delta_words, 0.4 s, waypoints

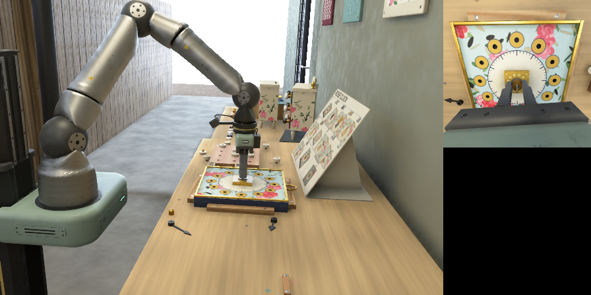R 72 390 1102, 0 100 0, 1 0 100, 21. Base. Camera 453, 1 28 96, 100 -3 0

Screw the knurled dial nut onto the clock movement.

R near 1 tipaway 0 open 11 B500500500
